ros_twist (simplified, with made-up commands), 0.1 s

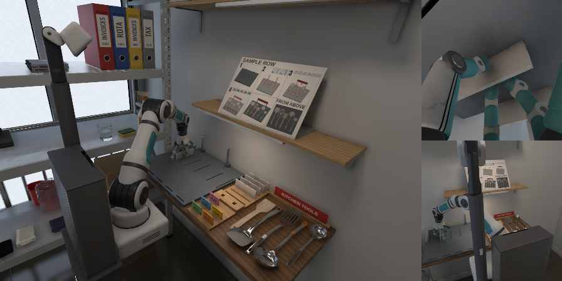R 592 414 39, 11 12 -99, -1 99 12, 19, tips 0 -18 146, 113 -36 129, 10 14 147, -10 14 147, -108 -35 133. Base. Camera -200 -707 748, 62 67 -41, 75 -66 6

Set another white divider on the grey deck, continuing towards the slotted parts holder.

twist: {linear: {x: -0.032, y: -0.032, z: 0.120}, angular: {x: 0.02, y: -0.43, z: -0.13}}
gripper: {position: 0.019}
thumb: {thumb_x: 0.000, thumb_y: 0.000, thumb_z: 0.000}
index: {index_x: 0.000, index_y: 0.000, index_z: 0.000}
middle: {middle_x: 0.000, middle_y: 0.000, middle_z: 0.000}
ring: {ring_x: 0.000, ring_y: 0.000, ring_z: 0.000}
little: {little_x: 0.000, little_y: 0.000, little_z: 0.000}
cmd_vel: {linear: {x: 0.000, y: 0.000}, angular: {z: 0.00}}
